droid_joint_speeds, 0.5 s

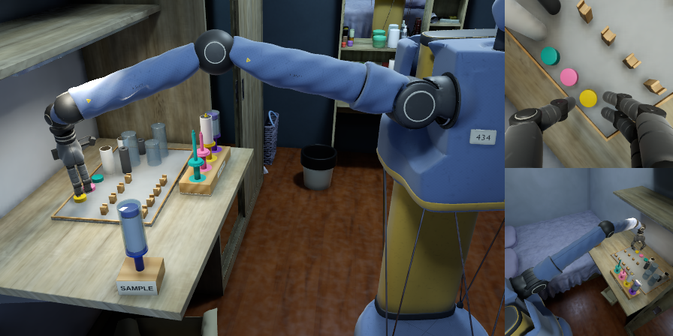R joints 10 110 -87 43 -44 56 18, -17 -1263 933, -17 -4 -98, 82 55 -16, 45, tips 0 -34 177, 15 33 178, -15 33 178. Torso joints 616. Base. Camera 1242 -714 1658, -88 1 -48, 3 100 -2

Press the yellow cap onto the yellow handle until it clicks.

[0.31, -0.20, -0.30, -0.47, -0.01, 0.42, 0.19, 0.71, 0.000, 0.000, 0.000, 0.000, 0.000, 0.000, 0.000, 0.000, 0.000, 0.000, 0.000, 0.000, 0.000]
